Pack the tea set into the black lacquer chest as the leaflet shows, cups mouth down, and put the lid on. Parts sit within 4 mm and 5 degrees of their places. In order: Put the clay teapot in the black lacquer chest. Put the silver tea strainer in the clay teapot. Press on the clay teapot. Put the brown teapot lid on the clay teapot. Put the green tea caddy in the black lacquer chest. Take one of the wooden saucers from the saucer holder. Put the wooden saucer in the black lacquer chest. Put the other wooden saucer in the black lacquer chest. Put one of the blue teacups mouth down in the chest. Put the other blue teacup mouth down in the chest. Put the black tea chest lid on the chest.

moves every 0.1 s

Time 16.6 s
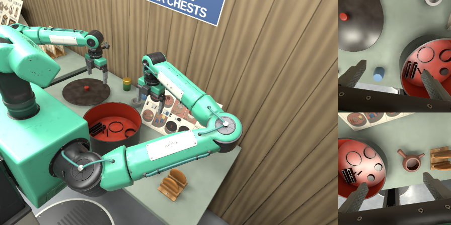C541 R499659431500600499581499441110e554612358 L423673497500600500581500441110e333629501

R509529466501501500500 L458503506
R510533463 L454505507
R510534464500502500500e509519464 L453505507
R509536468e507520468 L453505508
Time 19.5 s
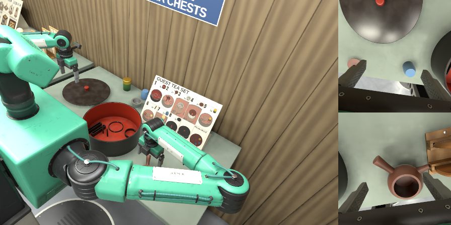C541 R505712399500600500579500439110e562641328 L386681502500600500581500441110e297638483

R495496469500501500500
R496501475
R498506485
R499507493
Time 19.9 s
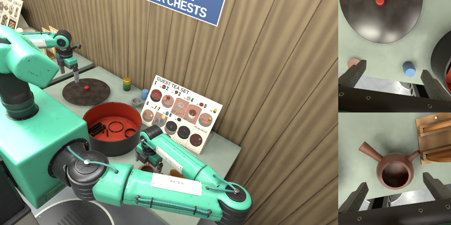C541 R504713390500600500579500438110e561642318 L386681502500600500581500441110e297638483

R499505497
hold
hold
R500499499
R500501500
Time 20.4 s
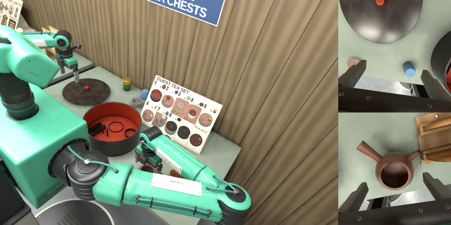C541 R504714390500600500579500438110e561642318 L386681502500600500581500441110e297638483

R500510500
R500520499
R500525499e501507506
R500526499
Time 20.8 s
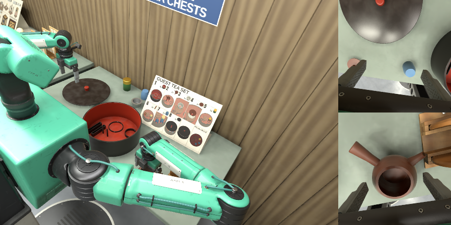C541 R504723390500600500579500438110e561645319 L386681502500600500581500441110e297638483

R500521500
R500515499
R500507499
R500502499
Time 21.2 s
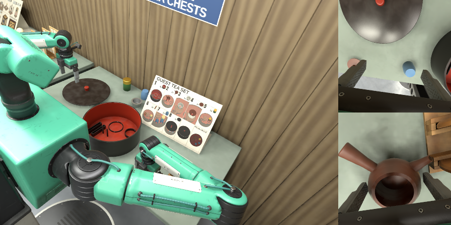C541 R504729390500600500579500438110e561648321 L386681502500600500581500441110e297638483

hold
R500499499500500500476
hold
hold
hold
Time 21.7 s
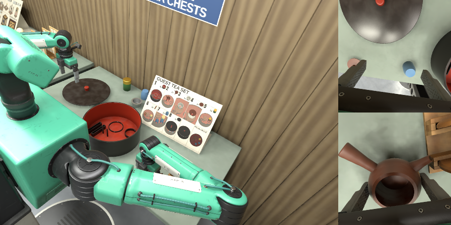C541 R504729390500600500579500438097e561648321 L386681502500600500581500441110e297638483

hold
hold
R499486500
R499471500
R497458503
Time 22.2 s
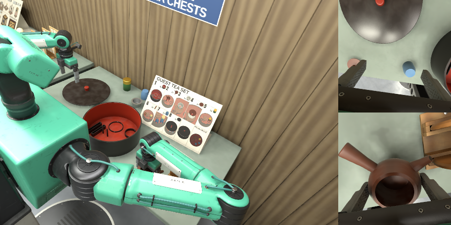C541 R504721390500600500578500438097e561646320 L386681502500600500581500441110e297638483

R495451506500501500500e500479505 L499499499
R492452511500506500500e502478514
R490459515500512500500e502480522
R490470516500521500500e502485525
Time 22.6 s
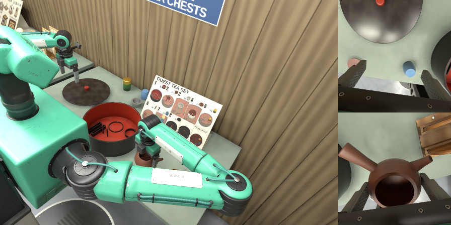C541 R501702396500600500570500428097e562637325 L386681502500600500581500441110e297638483

R490478515500529501500e500488525
R489483516500533501500e500491527
R488487518500533500500e500491530
R487490521500533500500e500491531
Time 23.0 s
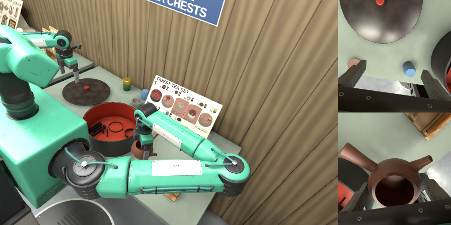C541 R496696403500600500528500404097e562632336 L386681502500600500581500441110e297638483

R487492522500533500500e497493534
R486493523500533500500e496493535
R485494523501533500500e495491533
R485495523501533500500
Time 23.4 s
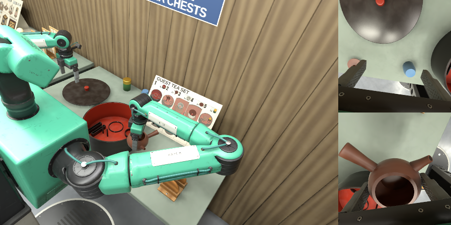C541 R489693414500600500478499402097e560629351 L386681502500600500581500441110e297638483

R485495523500533500500
R485496524500533500500
R485498524501533500500
R485499523501533500500
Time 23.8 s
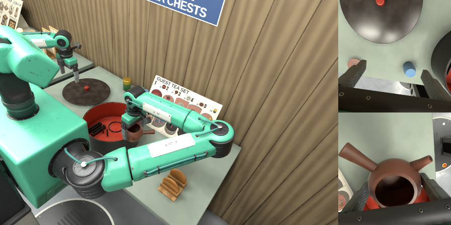C541 R482692424500600500434500425097e556627365 L386681503500600500581500441110e297638483

R486499523500533500500e489494529
R486500523500533500500e487493529
R486501523500533500500
R486502523501533500500
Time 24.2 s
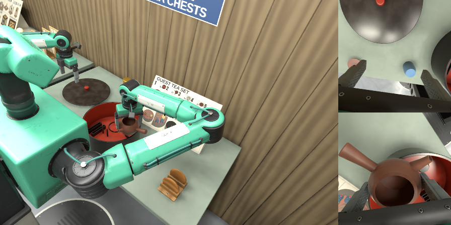C541 R476693435500600499406499466097e550624378 L386681502500600500581500441110e297638483

R486503523501533500500
R485504523500533500500
R485505523500533500500
R486505523500533500500
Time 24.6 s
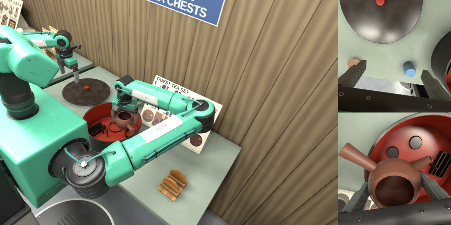C541 R469696445500600499401500516097e544625389 L386681503500600500581500441110e297638483

R486506523500533500500e483499524
R486507522500533500500
R486507521501533500500
R487507520501533500500
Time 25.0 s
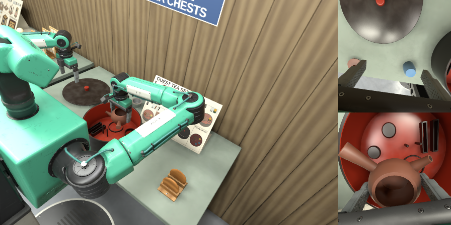C541 R462699455500600500421500561097e536625398 L386681503500600500581500441110e297638483

R489508519500533500500
R490509516500533500500
R490511514500531500500
R491514514500525500500
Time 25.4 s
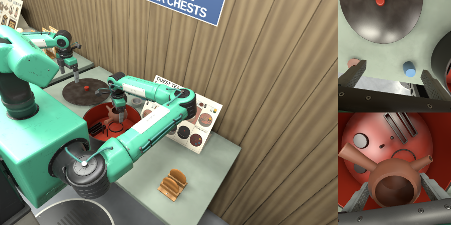C541 R458704462500600499454500589097e530627405 L386681502500600500581500441110e297638483

R491518514500517500500
R492524512501509500500
R494529509
R497525504
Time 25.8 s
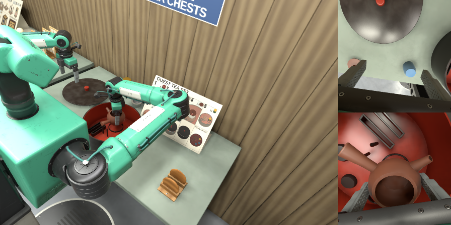C541 R454716468500600500469500595097e525633411 L386681503500600500581500441110e297638483

R499517501
R500508499
hold
hold
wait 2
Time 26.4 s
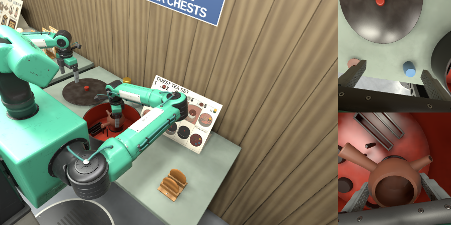C541 R454720468500600500469500595097e524636412 L386681502500600500581500441110e297638483

R500502498
R499506497
R499509497
R499509498
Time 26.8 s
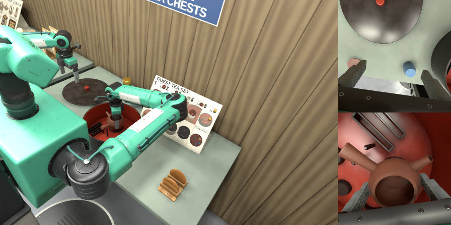C541 R454723468500600500468500595097e524638412 L386681502500600500581500441110e297638483

R500508498
R501507499e498503502
R501505499e499502501
R500504499e499504501
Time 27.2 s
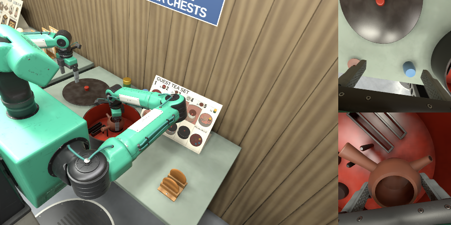C541 R454726468500600500469500595097e523639413 L386681502500600500581500441110e297637483

Re500503500
hold
hold
hold
R500499498500500500513
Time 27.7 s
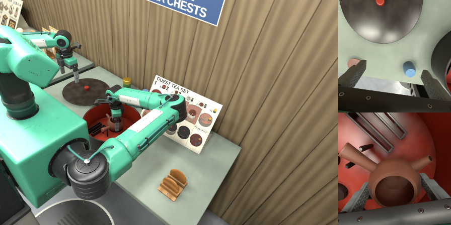C541 R454727468500600500469500595097e523640413 L386681502500600500581500441110e297638483

hold
hold
hold
R500497499
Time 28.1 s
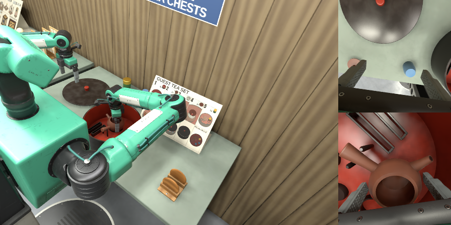C541 R454727468500600500468500595110e523640413 L386681502500600500581500441110e297638483

R500486499
R501472498 L502500499
R503458496 L512503501
R507452491 L525508503
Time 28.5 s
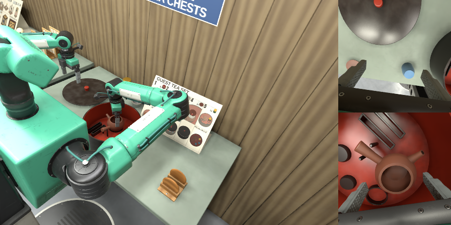C541 R455713467500600500469500595110e525634411 L389683503500600500581500441110e298638484

R517456482500503501500 L539513506
R528465473500507501500 L547516508
R536476466499511500500e529481464 L551517508e547498525
R538486462499514500500 L551517508e548499522
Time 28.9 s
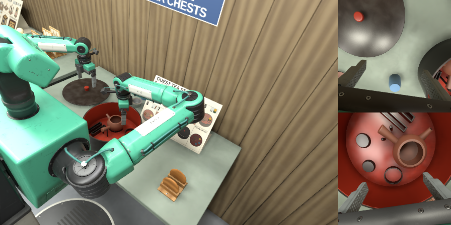C541 R466701458500600500478500597110e536624399 L407689507499600499581500441110e315637495

R538494460500515500500 L550518508e548500519
R539499460500514500500 L550518509501500499481
R540501460499513500500 L550517509
R540502460499513500460 L551518509
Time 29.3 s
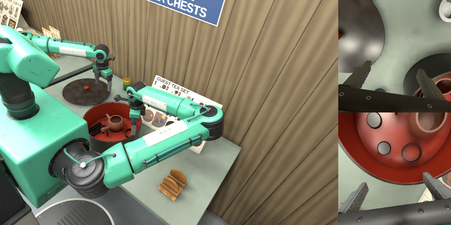C541 R485699440499600500501500600110e549622379 L431699513499600500581500441091e336638503

R540502460499512500460 L551518509
R539501461500512500460e517502447 L550517508
R539501461500512500460e514501444 L550517509
R539501461499512500462 L550517509
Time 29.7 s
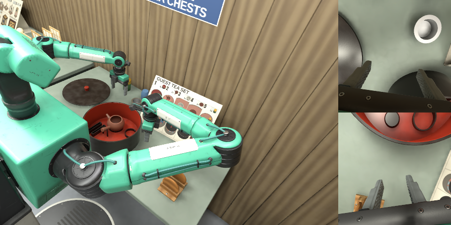C541 R503700423499600500520500598034e558623354 L453707518499600500581500441091e359642506

R539501461499513500500 L550517509
R539501461500513499500 L549518509e553511492
R539501461500512499500 L544518509e548509490
R538501461499512500500 L536518507
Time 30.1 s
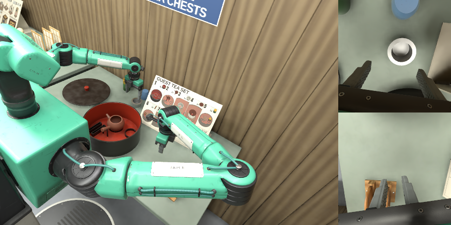C541 R519701409500600501536500593028e561627328 L471714521499600499581500441091e381646504

R538502461499512500500 L523516505
R538500463500513499500 L512511504
R533503466500512499500 L502506502
R528505471499511500500 L499501501
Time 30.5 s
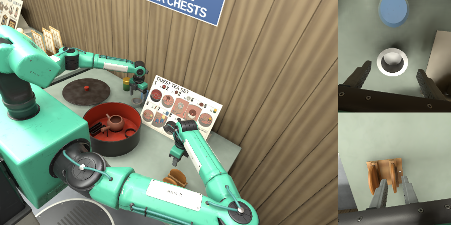C541 R537703392499600500554500584028e557634303 L478720523500600500581500441091e389650502

R519508481499507500500
R510509490
R503506496
hold
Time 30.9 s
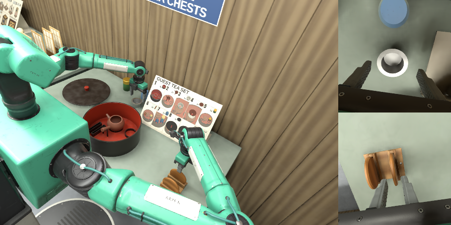C541 R542706388499600500558501582028e555637297 L478720523500600500581500441091e389650502

hold
hold
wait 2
R498498501 L497499500
hold
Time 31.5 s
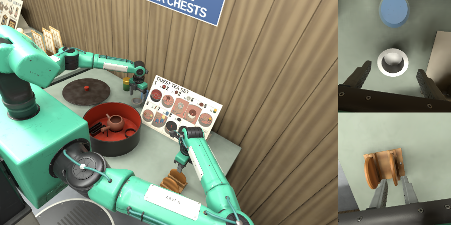C541 R542706388499600500558501582028e555637297 L478720523500600500581500441091e389650502

hold
hold
L498508501
L497517502
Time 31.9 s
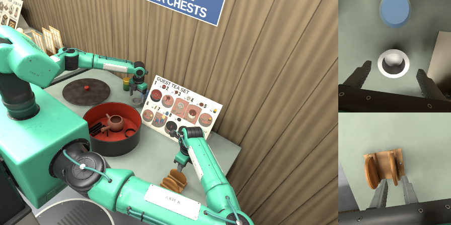C541 R542706389499600500557501582028e555637297 L478723524500600500581500441091e388651502

L497518501
L498513500
hold
L498501499
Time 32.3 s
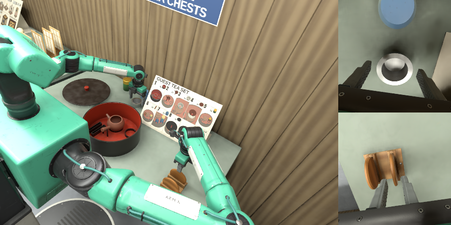C541 R542706389499600500558501582028e555637297 L477727524500600500581500441091e389654501

L498499499500500500466
hold
L499499500
hold
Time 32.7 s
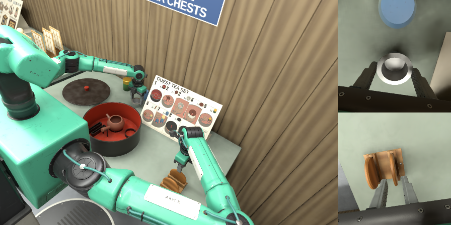C541 R542706389499600500558501582028e555637297 L477727524500600500581500441069e389654501

hold
hold
L499487499
L498473499e499485502
Re501496502 L495459497e493478503
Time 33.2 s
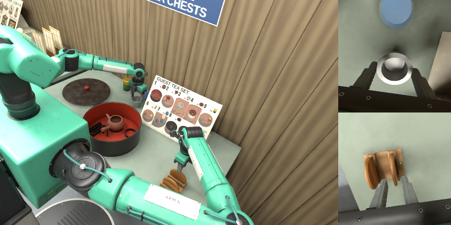C541 R542706389499600500557501582028e555638297 L477722524500600500581500441069e388651502

R498499499 L491452493e490477504
L486450488e484477505
L480456482e479478505
L474462476
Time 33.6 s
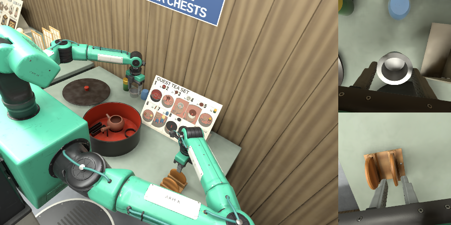C541 R542706389499600500557501582028e555637297 L472702519500600501581500441069e380640504

L469470471
L466478465
L467485461
L473492456e478496502
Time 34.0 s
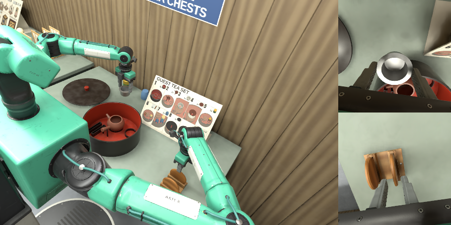C541 R542706389499600500558501582028e555637297 L459692504500600501581500441069e366636506

L479497452e487497501
L486503449e498499500
L492509449e508502499
L496514452
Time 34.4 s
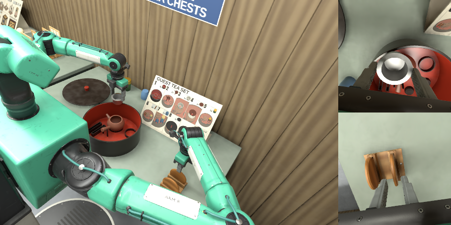C541 R542706388499600500558501582028e555637297 L454693483500600501581500441069e364635506

L497518457
L497524467
L498527479
L498523490
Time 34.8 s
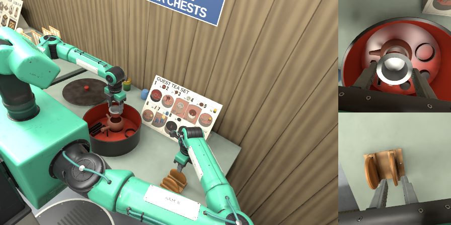C541 R542706388499600500558501582028e555637297 L453703468500600500581500441069e369640505

L499516497
L499508499
hold
hold
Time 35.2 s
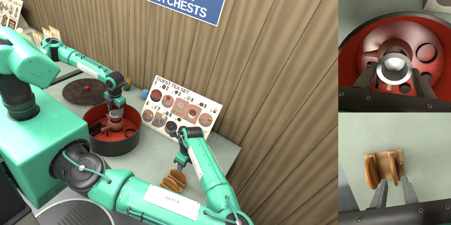C541 R542706389499600500557501582028e555637297 L454707467500600500581500441069e370643505

L499504500
L499508501
L499511501
L500511501
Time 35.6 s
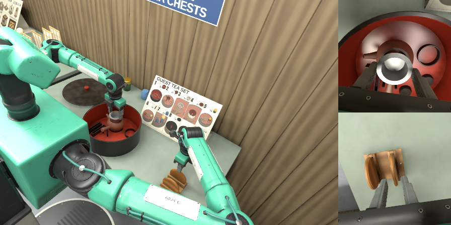C541 R542706389499600500558501582028e555637297 L454711468500600500581500441069e370644505

L499511500
L499511500e501502500
L499510500e501502500
L499508499
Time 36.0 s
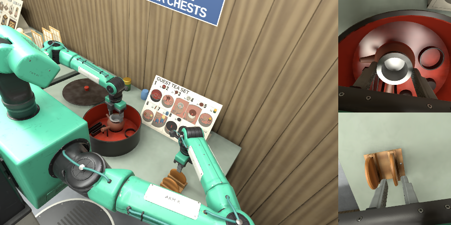C541 R542706388499600500558501582028e555637297 L454716468500600500581500441069e370646505

L498507499
L498505500
hold
L499500500
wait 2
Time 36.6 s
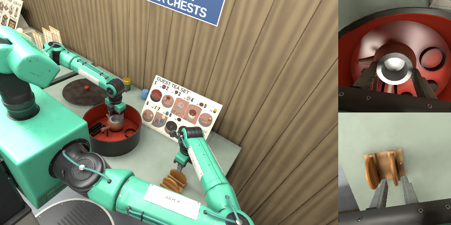C541 R542706389499600500558501582028e555637297 L454718468500600500581500441069e370648505

L499499500500500500512
hold
hold
hold
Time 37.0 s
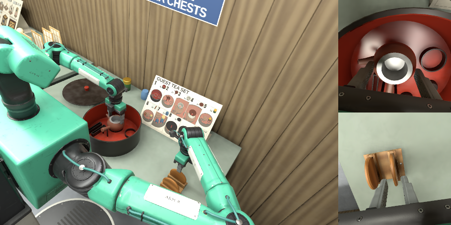C541 R542706389499600500558501582028e555637297 L454718468500600500581500441081e371648505

L498497499
L497487500
L495476501
L486467503
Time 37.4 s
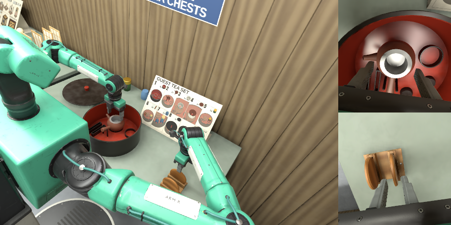C541 R542706389499600500558501582028e555637297 L453711468500600500581500441081e369645506

L474464507
L462469511
L455479513e451489500
L452488514e447494497
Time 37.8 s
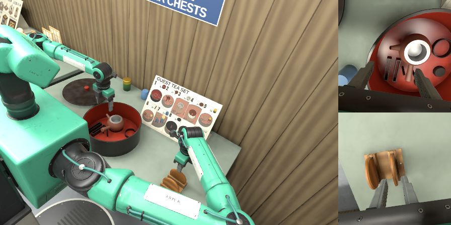C541 R542706389499600500557501582028e555636297 L436699473501600500581500441081e352639506

L450494515e445497493
L449499515e444500489
L450501515500500500460
L450504515
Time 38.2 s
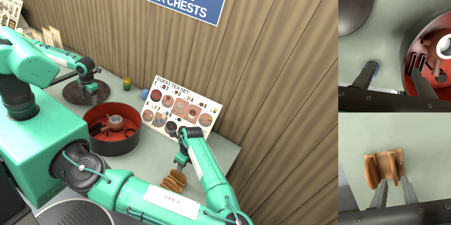C541 R542706389499600500558501582028e555637297 L415699478501600500581499441062e327639500

L450505515
L450507514
L450508514
L450509515
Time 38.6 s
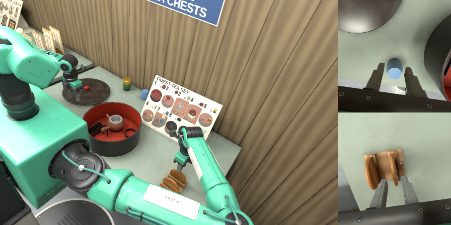C541 R542706389499600500558501582028e555637297 L393702484501600500581499441041e303642488

L451509515
L451510514
L451511514
L452511514
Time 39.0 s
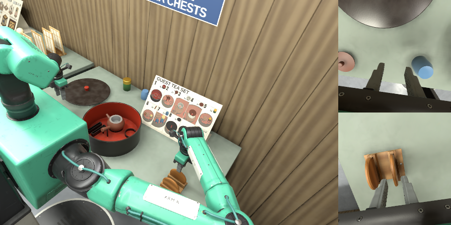C541 R542706389499600500558501582028e555637297 L372707490501600500581500441041e284644470

L451511514
L452510514
Re501499501 L451510514e477501463
L452511514
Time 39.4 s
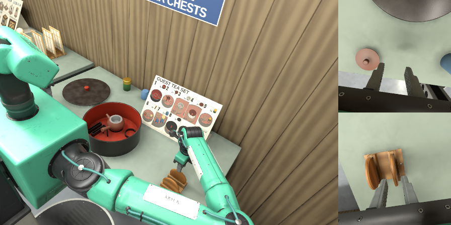C541 R542706389499600500557501582028e555637297 L351712496500600500581500441041e272644453

L453511514
L458512512
L467513510
L478513506e496500491
